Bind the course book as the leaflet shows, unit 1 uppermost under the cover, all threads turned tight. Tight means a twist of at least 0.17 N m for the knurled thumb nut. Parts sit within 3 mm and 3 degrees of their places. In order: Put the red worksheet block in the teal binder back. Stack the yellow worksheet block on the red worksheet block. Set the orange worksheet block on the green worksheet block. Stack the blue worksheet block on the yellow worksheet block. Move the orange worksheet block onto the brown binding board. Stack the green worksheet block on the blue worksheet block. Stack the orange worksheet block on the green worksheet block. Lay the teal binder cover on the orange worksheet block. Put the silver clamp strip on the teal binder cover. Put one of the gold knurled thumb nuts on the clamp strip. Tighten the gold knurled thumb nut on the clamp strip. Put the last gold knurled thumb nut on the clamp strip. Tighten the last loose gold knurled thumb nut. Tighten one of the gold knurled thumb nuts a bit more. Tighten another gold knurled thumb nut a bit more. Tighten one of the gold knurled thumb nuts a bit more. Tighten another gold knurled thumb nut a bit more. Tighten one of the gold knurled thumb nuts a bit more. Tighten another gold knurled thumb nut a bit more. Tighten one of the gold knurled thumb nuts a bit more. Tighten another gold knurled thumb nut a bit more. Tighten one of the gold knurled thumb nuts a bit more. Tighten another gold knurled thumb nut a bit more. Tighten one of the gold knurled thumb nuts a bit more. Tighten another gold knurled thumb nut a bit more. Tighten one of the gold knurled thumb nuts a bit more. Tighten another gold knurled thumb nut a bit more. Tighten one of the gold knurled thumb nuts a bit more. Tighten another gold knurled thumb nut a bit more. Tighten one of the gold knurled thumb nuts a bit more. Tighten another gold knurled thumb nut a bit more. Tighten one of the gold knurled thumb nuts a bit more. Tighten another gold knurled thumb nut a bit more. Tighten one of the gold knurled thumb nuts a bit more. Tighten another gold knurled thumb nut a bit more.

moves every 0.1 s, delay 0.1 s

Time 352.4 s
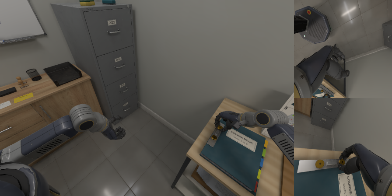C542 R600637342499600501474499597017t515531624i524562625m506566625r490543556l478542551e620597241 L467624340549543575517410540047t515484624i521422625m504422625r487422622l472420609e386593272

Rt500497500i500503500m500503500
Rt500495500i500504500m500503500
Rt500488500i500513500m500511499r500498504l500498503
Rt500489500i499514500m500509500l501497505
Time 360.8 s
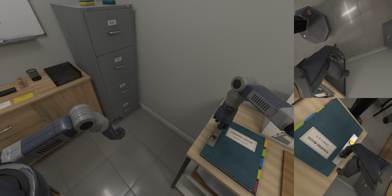C542 R604630347531587539447550432044t515517624i523577626m506577625r490540566l478539560e614572274 L467624340549543575517410540047t515484624i521422625m504422625r487422622l472420609e386593272

R501511498500505500500
R502509496500525500500
R504505495501547500500
R505504494501557500500i501504500e503505495
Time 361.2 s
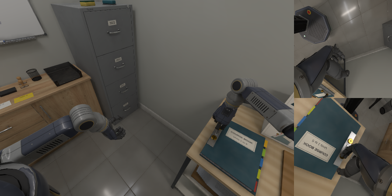C542 R605632346543587526426550455041t515517624i523572625m506575625r490540566l478539560e614575274 L467624340549543575517410540047t515484624i521422625m504422625r487422622l472420609e386593273

R504503493500559500500i501505500e504503494
R502503492500560500500i501506500m500502501e505504492
R501503492500560500500i501506501e505506491
R499503492500560500500i501507501m500503501e505507491
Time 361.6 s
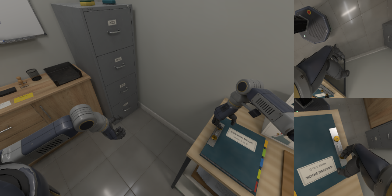C542 R605632342547587484418549529042t515517624i523574625m506575625r490540566l478539560e616576270 L467625340550543575517410540047t515484624i521422625m504422625r487422622l472420609e386593273

R498504492500560499500e506505489
R496504493499559499500i501508501e505504490
R495504494499559500500i502508501e504504491
R494504495499560500500i502508501m501503502e503505493
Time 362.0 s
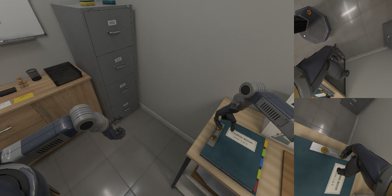C542 R602632339517587454471549582043t515517624i523574625m506576625r490540566l478539560e618577266 L467624340550543575517410540047t515484624i521422625m504422625r487422622l472420609e386593273

R493504496499560500500i502509501e502505495
R493504498499559500500e501505496
R492505500499559501500e499505500
R493505502499560501500i501509500e497505503
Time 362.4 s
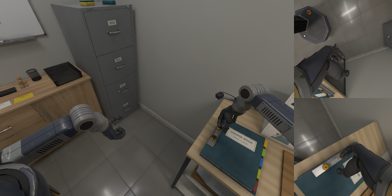C542 R598632339474587459545549575043t515517624i524575625m507576625r490540566l478539560e619579264 L467624340549543575517410540047t515484624i521422625m504422625r487422622l472420609e386593273

R493505503498560501500e496505504
R495505504498559501500i501510501e494507508
R496505505499559501500m500503501e493508509
R497505506499559501500e492509508
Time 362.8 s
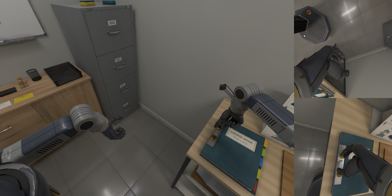C542 R596632343451587494586549512043t515517624i524575625m507577626r490540566l478539560e618580267 L467624340549543575517410540047t515484624i521422625m504422625r487422622l472420609e386593273

R499505506499559502500e490510511
R501506506500560502500e490510511
R502505505500556501500
R501500503499535501500i502510500
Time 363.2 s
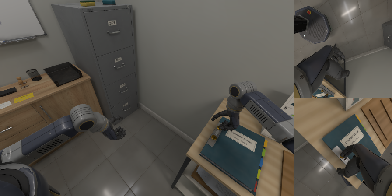C542 R597632347464587534565550442044t515517624i523576626m506577626r490540566l478539560e614584271 L467624340550543575517410540047t515484624i521422625m504422625r487422622l472420609e386593273

R500495500500508502500m500501500
R499494497500478501500
R498496494500454501500i501504500m500498499e508492492
R497498492500443500500i499495500e509491490
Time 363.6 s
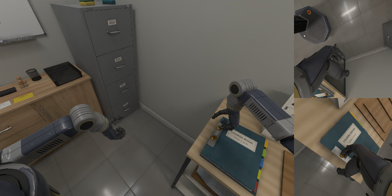C542 R596630346456587523577550460049t515517624i525585626m506578626r490540566l478539560e615582269 L466624340549543575517410540047t515484624i521422625m504422625r487422622l472420609e386593272

R498499492501441500500i499492500e508492491
R500500492500441500500i499493500e507493491
R501500492500441500500i499496500e506494493
R502499493500441500500e505495493
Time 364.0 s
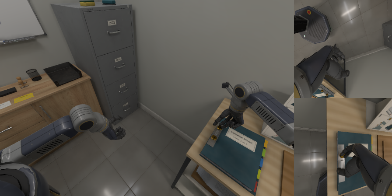C542 R596630341454587480579550534045t515517624i524577626m507577625r490540566l478539560e618579266 L466624340549543575517410540047t515484624i521422625m504422625r487422622l472420609e386593272

R504499493500442500500e503496496
R505499494501442500500e502497498
R506500496501441500500e500498501
R507500497500441500500e498498505
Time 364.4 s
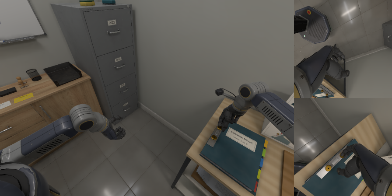C542 R599630338486587452524550583044t515517624i524577626m507577625r490540566l478539560e619577264 L466624340549543575517410540047t515484624i521422625m504422625r487422622l472420609e386593273

R506499499500441500500e497497506
R506499500501441500500e497497507
R506499501501441500500e496497509
R506499503500441500500e494497511
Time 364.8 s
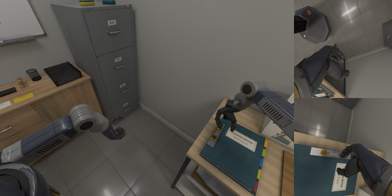C542 R603630338524587456458550576044t515517624i524577626m507577625r490540566l478539560e618576266 L466624340549543575517410540047t515484624i521422625m504422625r487422622l472420609e386593272

R505499504500441500500e493497512
R503500505500441500500e493497511
R501500506501441500500e494496510
R500499506501441500500e495496508
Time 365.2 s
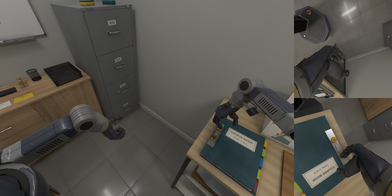C542 R606630342550587497413550506044t515517624i524577626m507577625r490540566l478539560e615574271 L467624340549543575517410540047t515484624i521422625m504422625r487422622l472420609e386593272

R499499506500441500500e494497509
R498499505500442500500e495497508
R496499505500446500500e497494504
R497500502500466500500
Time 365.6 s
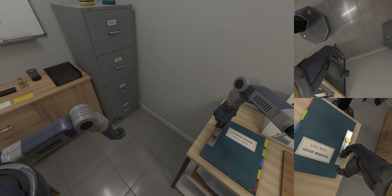C542 R604630347535587536439550438044t515517624i524577626m507577625r490540566l478539560e614572274 L467624340549543575517410540047t515484624i521422625m504422625r487422622l472420609e386593272

R499500500500488500500
R500500499500498500500
hold
R500500499
R500505499
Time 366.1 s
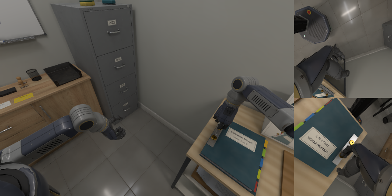C542 R604630347530587539446550432044t515517624i524577626m507577625r490540566l478539560e614572274 L466624340549543575517410540047t515484624i521422625m504422625r487422622l472420609e386593272

R501510499500504499500
R502508497500524499500
R504505495500546500500
R505504494500557500500e502506495
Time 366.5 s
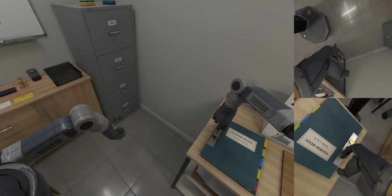C542 R605632346540587530432550447042t515517624i523573625m507575624r490540566l478539560e614575274 L467624340550543575517410540047t515484624i521422625m504422625r487422622l472420609e386593273

R504503493501560500500i501505500e505503493
R503503493501560499500i501506500e505506491
R501503492500560499500m499502501e505505491
R499503492500560500500i501506501m499502502e506505489
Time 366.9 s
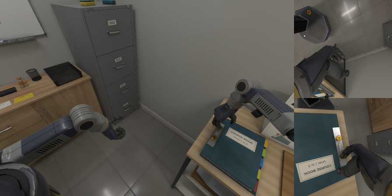C542 R606632343549587495414550510042t515517624i523573625m507575624r490540566l478539560e615576272 L467624340550543575517410540047t515484624i521422625m504422625r487422622l472420609e386593273

R498503492500560500500i501507501m499503502e506505489
R497503493499560500500m500503502e505505490
R495504494499559499500i502507501e504504492
R494504496499559499500i502507501m500503501e503504493
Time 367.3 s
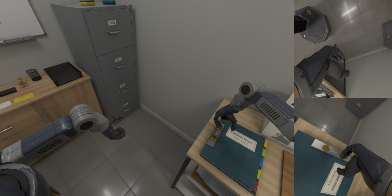C542 R603632339521587456462549578043t515517624i523575625m506576625r490540566l478539560e618578266 L467624340549543575517410540047t515484624i521422625m504422625r487422622l472420609e386593273

R494504497499560500500e502505494
R493504498499560500500i502508501m500503501e500505498
R493505500499559500500m500503501e499505499
R494505502499559501500i501508501e497506503
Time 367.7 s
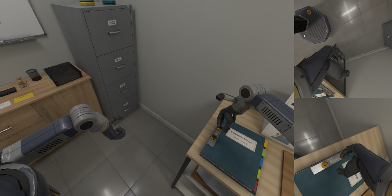C542 R599632339484587454528549583043t515517624i524575625m506576625r490540566l478539560e619579265 L467624340550543575517410540047t515484624i521422625m504422625r487422622l472420609e386593273

R494505503499560501500e496507504
R495505504498560501500i501509501e494507507
R496505505498559501500m500503501e492509509
R498505505499559501500i502510501e491509511
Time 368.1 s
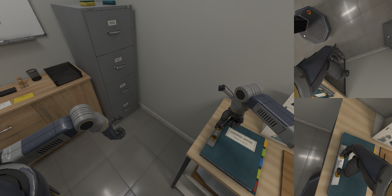C542 R596632342454587484581549531043t515517624i524575625m506576625r490540566l478539560e618581266 L467624340550543575517410540047t515484624i521422625m504422625r487422622l472420609e386593273

R499505505499559501500e491509510
R501505505499560502500e490509511
R502504505500556502500e490510510
R501500503500535501500i501510500
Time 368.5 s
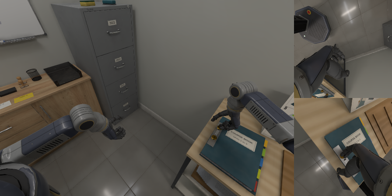C542 R597632347460587530570550449044t515517624i524575626m506577626r490540566l478539560e614584271 L467624340549543575517410540047t515484624i521422625m504422625r487422622l472420609e386593273

R500495500500509501500
R499494497500478501500
R498496494500453501500m500498499e508492492
R498498492500443500500i499495500e509490491
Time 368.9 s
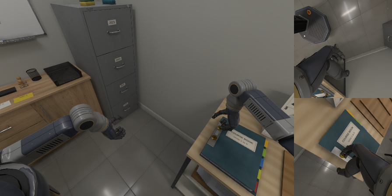C542 R596630346458587528572550452049t515517624i525585626m506579626r490540566l478539560e614583269 L467624340549543575517410540047t515484624i521422625m504422625r487422622l472420609e386593272

R498499492500441500500i499492500e508492491
R499499492500441500500e507493492
R501500492500441500500i500496500e506493493
R503500493500442500500e505494493
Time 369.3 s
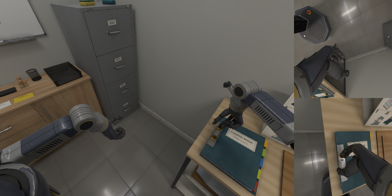C542 R595630342452587485583550526045t515517624i524578626m506577625r490540566l478539560e618579266 L467624340549543575517410540047t515484624i521422625m504422625r487422622l472420609e386593273

R504499493500442500500e503496496
R505499494501441500500e502497498
R506499496501441500500e500498501
R507499497500441500500e499496503
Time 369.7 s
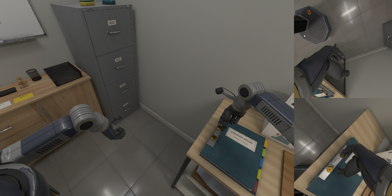C542 R598630338476587456541550576044t515517624i524576626m506577625r490540566l478539560e619578264 L466624340549543575517410540047t515484624i521422625m504422625r487422622l472420609e386593272

R506500499500441500500e498495505
R506500500500441500500
R506499501501441500500
R505499503501441500500
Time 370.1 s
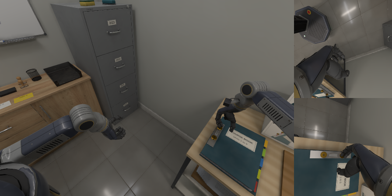C542 R603630338524586456458550576044t515517624i524576626m506577625r490540566l478539560e618577267 L466624340549543575517410540047t515484624i521422625m504422625r487422622l472420609e386593272

R505499504500441500500e494495511
R503499505500441500500e494492512
R502499506500441500500e493495512
R500500506500441500500e494495509
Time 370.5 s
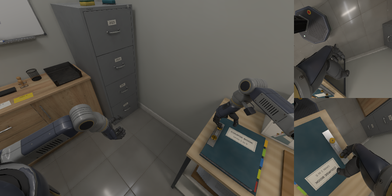C542 R606630341548587486417550524044t515517624i524576626m506577625r490540566l478539560e616575270 L466624340549543575517410540047t515484624i521422625m504422625r487422622l472420609e386593272

R499500506500442500500
R498499506501442500500
R496499504500445500500e497496505
R497499502500465500500
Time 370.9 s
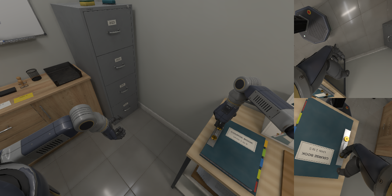C542 R605630346541587528428550452044t515517624i524576626m506577625r490540566l478539560e614574273 L467624340549543575517410540047t515484624i521422625m504422625r487422622l472420609e386593272

hold
hold
R500500499
R500501499
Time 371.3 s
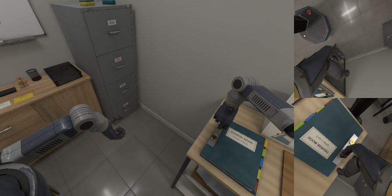C542 R604630347531587539446550432044t515517624i524576626m506577625r490540566l478539560e614572274 L467624340549543575517410540047t515484624i521422625m504422625r487422622l472420609e386593272

R500506499
R500510498500504500500
R502508496500524500500
R504505495500546500500i500502500e500505499
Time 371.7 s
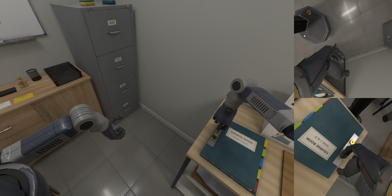C542 R604632347533587537442550436042t515517624i524573625m506576625r490540566l478539560e614574274 L467624340549543575517410540047t515484624i521422625m504422625r487422622l472420609e386593273

R505504495500557500500i500504500e501505498
R504504494500560499500i500506500e503505494
R502503492500560499500e505505491
R501503492500560499500i500507501m500503502e505506491
